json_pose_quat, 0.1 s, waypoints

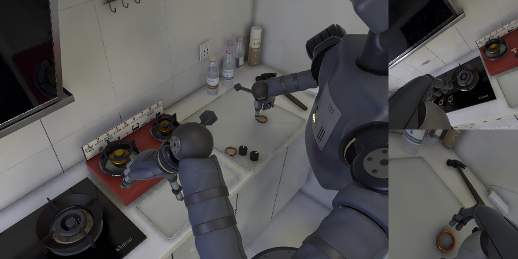R 181 -583 58, 0 0 -100, -37 -93 0, 58, tips 15 10 124, 24 83 125, 6 84 125, -10 40 67, -21 39 60. L 494 150 436, 0 0 -100, -91 41 0, 96, tips 15 12 123, 21 -106 124, 4 -106 125, -13 -107 122, -28 -104 102. Base. Camera 357 603 1026, 8 -73 -67, -100 -8 -3
{"right": {"position": [0.181, -0.583, 0.058], "rotation": [0.001, -0.982, 0.188, -0.002], "gripper": 0.058, "thumb": [0.015, 0.010, 0.124], "index": [0.024, 0.083, 0.125], "middle": [0.006, 0.084, 0.125], "ring": [-0.010, 0.040, 0.067], "little": [-0.021, 0.039, 0.060]}, "left": {"position": [0.494, 0.150, 0.436], "rotation": [0.001, -0.544, 0.839, -0.002], "gripper": 0.096, "thumb": [0.015, 0.012, 0.123], "index": [0.021, -0.106, 0.124], "middle": [0.004, -0.106, 0.125], "ring": [-0.013, -0.107, 0.122], "little": [-0.028, -0.104, 0.102]}, "base": [0.000, 0.000, 0.000]}

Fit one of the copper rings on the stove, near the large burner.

{"right": {"position": [0.164, -0.594, 0.040], "rotation": [-0.002, -0.975, 0.222, 0.001], "index": [0.024, 0.084, 0.125]}, "left": {"position": [0.494, 0.150, 0.435], "rotation": [0.001, -0.547, 0.837, 0.000]}}
